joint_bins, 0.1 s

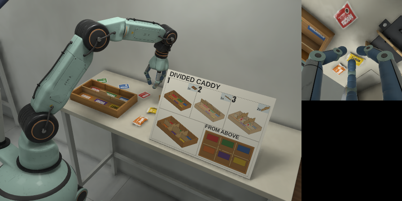R joints 18 26 70 11 82 56, 508 -130 956, -11 17 -98, 22 -96 -19, 24, tips 0 -20 147, 17 10 146, -17 10 147. Torso joints 150. Base. Camera -459 -827 1647, 67 50 -55, 60 -80 1

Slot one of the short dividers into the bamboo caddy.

131 139 109 124 134 116 42 128 128 128 128 128 128 128 128 128 128 128 128 128
